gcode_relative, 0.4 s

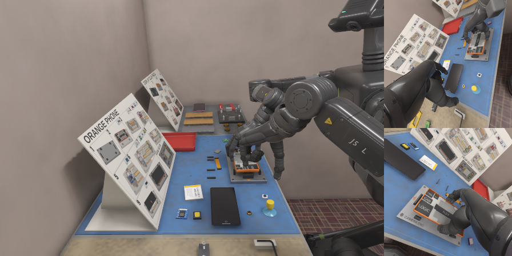R 429 87 46, 1 0 -100, 98 20 1, 71, tips 16 4 124, 23 91 126, 7 90 126, -10 43 56, -22 42 51. L 381 335 152, 0 0 -100, -83 55 0, 49, tips 15 -3 124, 15 -90 125, 6 -44 74, -10 -40 66, -21 -39 60. Base. Camera 399 875 470, 25 -90 -37, -97 -25 -5

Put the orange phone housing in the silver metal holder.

T1 G91 G1 X-1.4 Y0.8 Z-5.5 A0.0 B-0.5 C0.5 S56.0
T2 G91 G1 X0.0 Y0.0 Z0.0 A0.0 B0.0 C0.0 S49.0
